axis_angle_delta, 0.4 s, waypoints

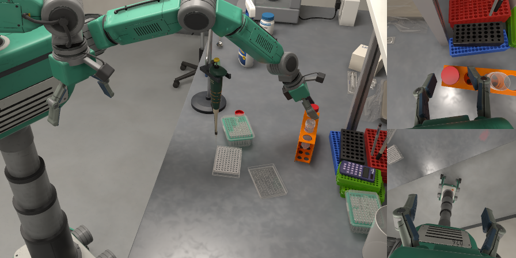R 401 29 1340, 0 0 -100, 0 -100 0, 116. L 561 773 1017, 42 40 -82, 67 -74 -2, 66. Base. Camera 1058 -327 1877, -53 56 -64, 72 69 0

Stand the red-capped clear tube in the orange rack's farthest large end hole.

right position: -0.1 -0.1 0.0; rotation: 0.98 -0.21 -0.01 0.1
left position: -1.7 -1.7 6.3; rotation: 0.45 -0.89 -0.03 0.1; gripper: 6.6
base: 0.0 0.0 0.0
